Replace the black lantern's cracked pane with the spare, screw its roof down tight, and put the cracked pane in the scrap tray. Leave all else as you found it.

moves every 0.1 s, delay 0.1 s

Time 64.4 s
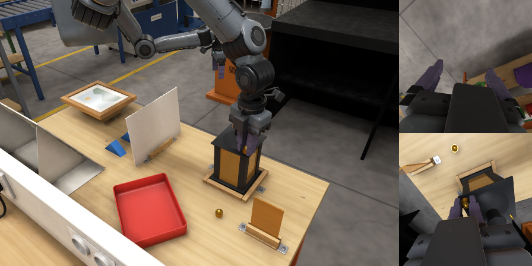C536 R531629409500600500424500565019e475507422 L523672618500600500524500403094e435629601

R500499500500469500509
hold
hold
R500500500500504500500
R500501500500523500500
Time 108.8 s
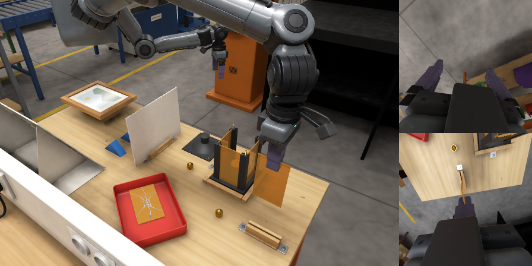C536 R541610377499600501557500582002e475522412 L523672618500600500524500403094e435629601

R496477558502499502500
R496481560501500503500e491478508
R496482561501500502500e494479510
R497484562502500502500e495484509
R496488560502500502500e499483513
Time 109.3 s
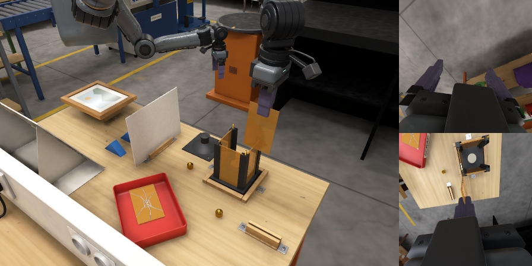C536 R538596408496600502557501582002e468509414 L523672618500600500524500403094e435629601

R496501553502500502500e503488512
R497515543e507501505
R498522525501500501500
R499520508
R500512501
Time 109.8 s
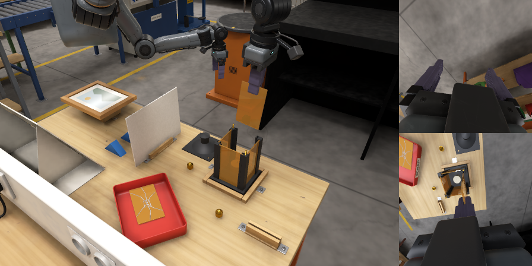C536 R536599432493600504557501582002e469506418 L523672618500600500524500403094e435629601

hold
hold
hold
R501501500
R502503500
R501504500501500501500
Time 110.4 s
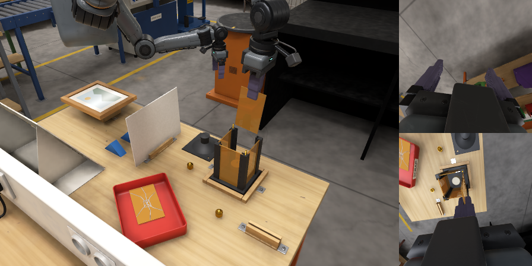C536 R536602433493600504557500582002e470508418 L523672618500600500524500403094e435629601

R500504500
R500505500
R500505500
R502503499
R503502498
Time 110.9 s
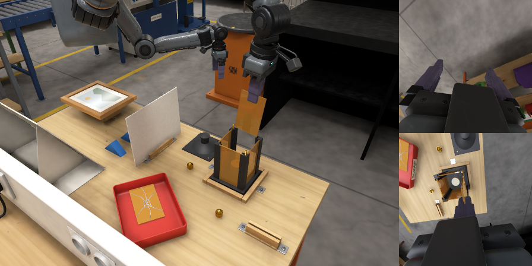C536 R537605433492600505557500582002e471509418 L523672618500600500524500403094e435629601

R501502499499500498500
R499503501498500497500
R498504501498500497500
R498504501499500497500
R498503502499500497500
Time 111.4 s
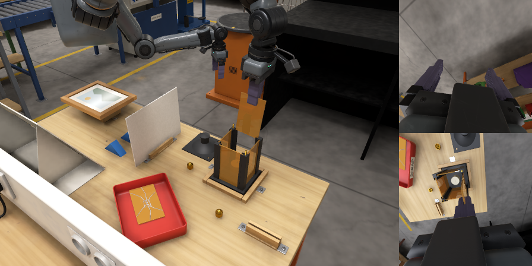C536 R537607433495600503557500582002e471510416 L523672618500600500524500403094e435629601

R498503502498500498500
R498504502498500498500
R498504501499500498500
hold
hold
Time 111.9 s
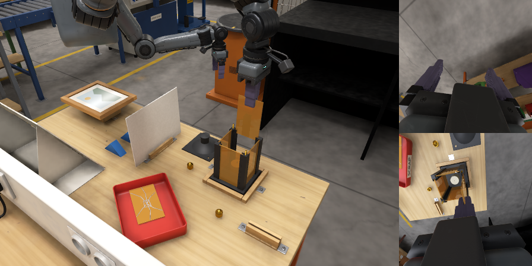C536 R535609434500600500557500582002e469511414 L523672618500600500524500403094e435629601

hold
R500511501
R500523501
R500531501
R500533500
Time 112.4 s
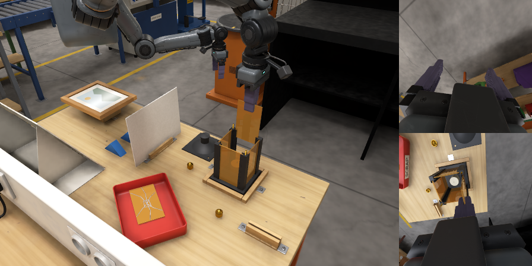C536 R535614434500600500557500582002e470513414 L523672618500600500524500403094e435629601

R500534500
R500533500
R500530501
R500525500
R501518500
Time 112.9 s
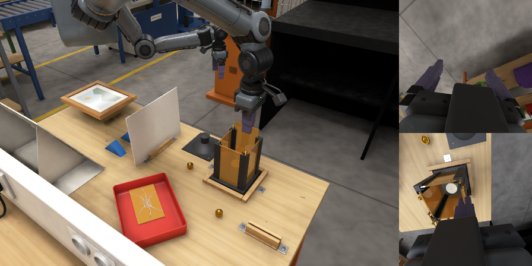C536 R535633434499600500557500582002e476521413 L523672618500600500524500403094e435629601

R501512500
R500506500
hold
hold
hold
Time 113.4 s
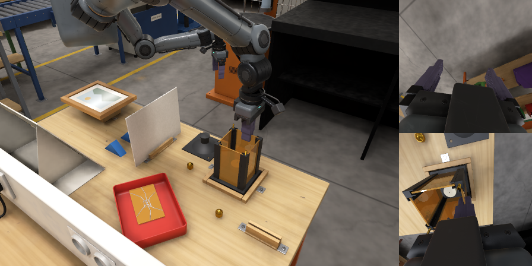C536 R535638433500600500557500582002e478523414 L523672618500600500524500403094e435629601

R500500500
hold
hold
hold
R500500501500500500518
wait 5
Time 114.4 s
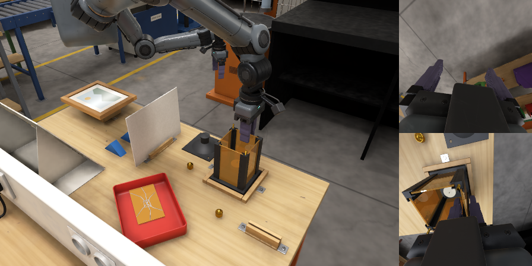C536 R535638434500600500557500582020e478523414 L523672618500600500524500403094e435629601

R500496499
R499486500
R497475502500502500534
R493465506500508500500
R486469514500514500500
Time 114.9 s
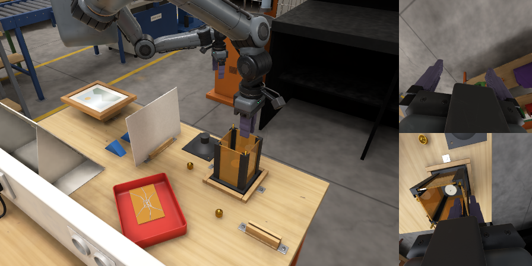C536 R535632434500600500558500582020e475521413 L523672618500600500524500403094e435629601

R474492526500519501500
R465514534500520501500
R462524536500519500500
R464527535500518500500
R466530534500518500500
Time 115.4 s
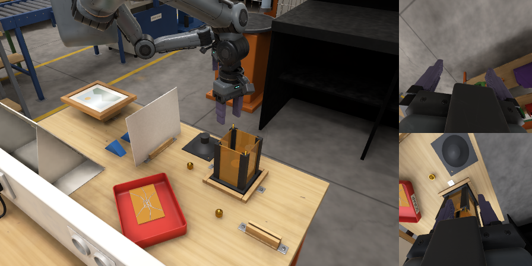C536 R520630448500600500581500558054e470522409 L523672618500600500524500403094e435629601

R469533531500518500500
R475537524501518500500
R484536516501515500500
R492529507501509500500
R498519502
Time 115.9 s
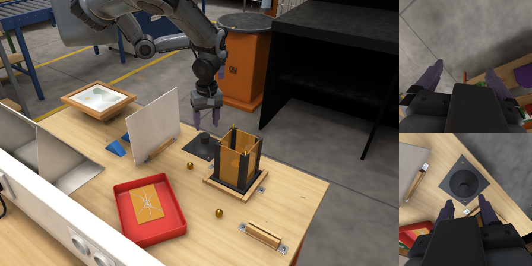C536 R505649463500600500596500528054e481529414 L523672618500600500524500403094e435629601

R500509500
R501502500500500500500
hold
hold
hold
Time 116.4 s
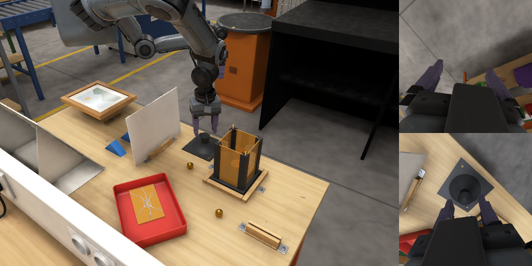C536 R505654464500600500597500526054e484532415 L523672618500600500524500403094e435629601

R500502499
R500505500
R500506500
R500505500
R500505500
R500506500
